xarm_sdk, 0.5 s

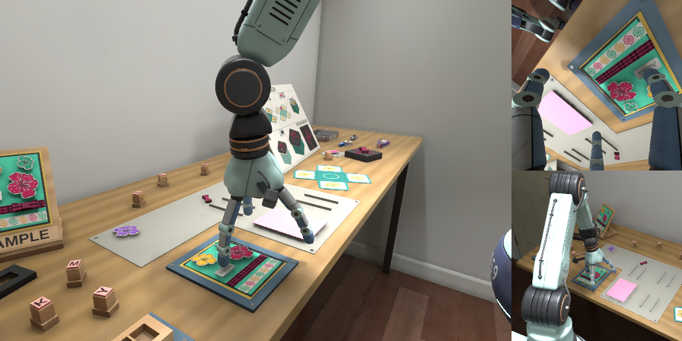R 431 62 42, -6 -16 -99, 98 16 -9, 142, tips 0 -83 147, 71 41 147, -71 41 147. Base. Camera 247 502 308, 38 -87 -31, -91 -41 2
arm.set_servo_cartesian([431.2, 61.9, 42.3, -175.0, 8.6, 100.0])
arm.set_gripper_position(850)
arm.move_thumb(0.0, -82.5, 146.7)
arm.move_index(70.6, 40.6, 146.6)
arm.move_middle(-70.9, 40.9, 146.6)
base.move(0.0, 0.0, 0.0)

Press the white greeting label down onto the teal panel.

arm.set_servo_cartesian([426.0, 62.6, 33.3, -174.9, 8.5, 100.0])
arm.move_thumb(0.0, -82.4, 146.7)
arm.move_index(70.8, 41.2, 146.2)
arm.move_middle(-70.6, 41.3, 146.1)
base.move(-0.1, 0.0, 0.0)
